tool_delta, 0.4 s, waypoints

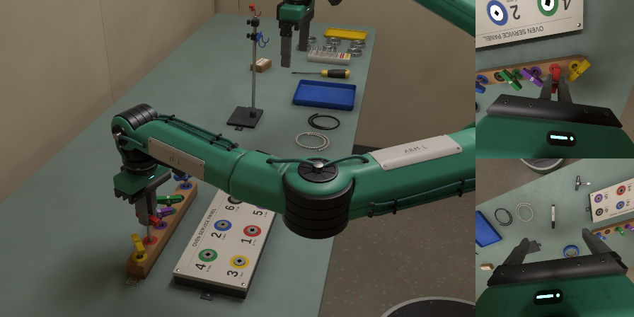R 136 434 1168, 0 100 0, -42 0 -91, 110. L -183 660 835, 0 100 0, -58 0 -82, 12. Camera 760, 0 53 85, 100 0 0

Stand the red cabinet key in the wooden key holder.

R500500500500500500500 L500500524500500500488
